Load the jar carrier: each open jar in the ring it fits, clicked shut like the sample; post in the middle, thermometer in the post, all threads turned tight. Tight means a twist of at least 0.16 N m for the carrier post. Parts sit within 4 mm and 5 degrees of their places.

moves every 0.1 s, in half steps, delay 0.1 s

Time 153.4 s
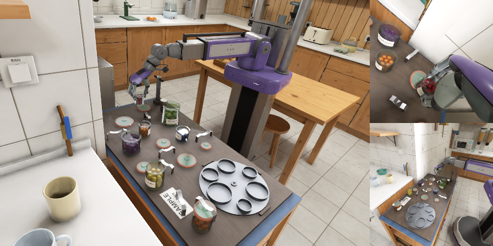C533 R464631500500600501420500439037t515518622i524570623m506570623r492528565l483531557e506579531

R576506418498488499500
R577506416498488499500
R577506416500488500500t503524494i498488498r499501498
R576506418500488500500
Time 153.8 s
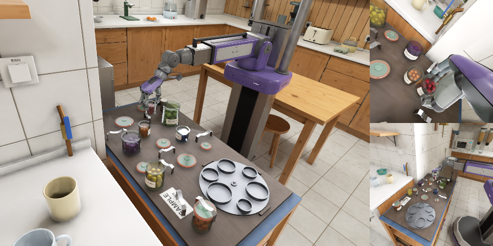C533 R480632482500600500426500433037t515518622i524570623m506570623r492528565l483531557e518581518

R576506418498488499500
R575506417498488499500
R577506416498488499500
R576506418498488499500
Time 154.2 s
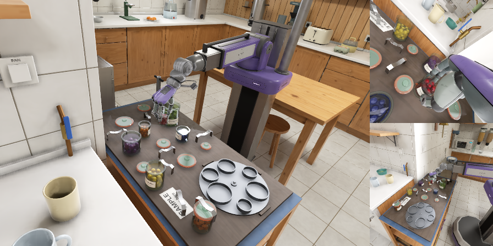C533 R496634464499600500432500427037t516518622i524571623m506569622r492529564l483531557e530582505

R576506418499488497500
R575504417499488497500
R575504417498488499500
R574506419498488499500
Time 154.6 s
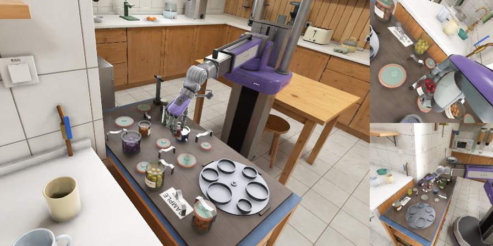C533 R512636447500600501438500421037t516518622i524571623m506569622r492529564l483531557e541584491

R576506418498488499500
R576506418500486500500
R576504420500488500500
R575504417498488499500
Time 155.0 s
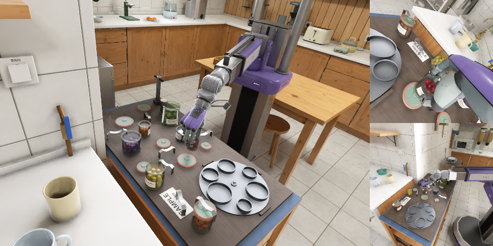C533 R528638429499600501446500416037t516518622i524571623m506569622r492529564l483531557e552585476

R574506419498488499500
R574506419498488499500
R576506420498488499500
R576506418498488499500t501525493m500490497
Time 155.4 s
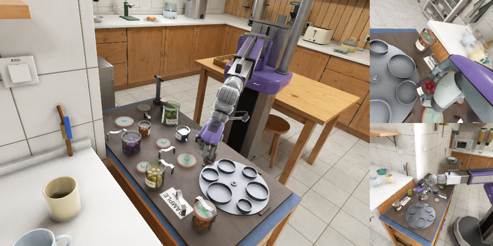C533 R543639411499600501453500412037t516518622i524571623m506569622r492529564l483531557e562587461

R576506418498488499500
R576508418499488497500
R573512421499488497500
R569516426498488499500
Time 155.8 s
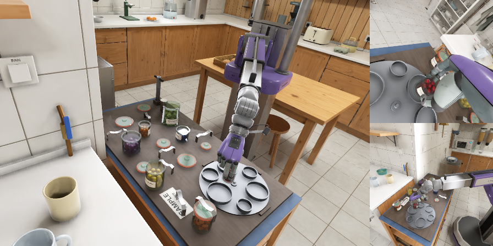C533 R560642393500600501461500408037t515518622i524571623m506570623r492529564l483531557e574589445

R556518440498490499500
R538520460498494499500
R518516480
R507506494
